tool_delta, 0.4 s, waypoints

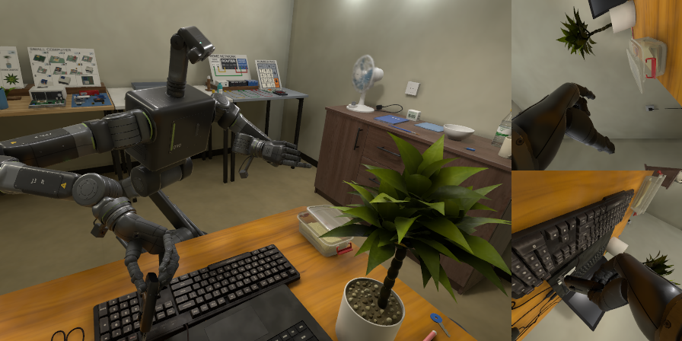R -170 421 367, 29 34 -90, 86 33 40, 12, tips 16 33 124, 21 60 126, 4 60 125, -12 60 121, -27 56 110. L 174 369 830, 97 24 4, -13 35 93, 66, tips 15 8 124, 16 -102 125, 6 -43 74, -10 -40 66, -21 -39 60. Base. Camera 535, 2 43 90, 100 -6 0

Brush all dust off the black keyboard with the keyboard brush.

R500499501500500499488t500526489i499481492m500492496r500498499 L500500501500500500500t500500501i500500500m500500500l500501499
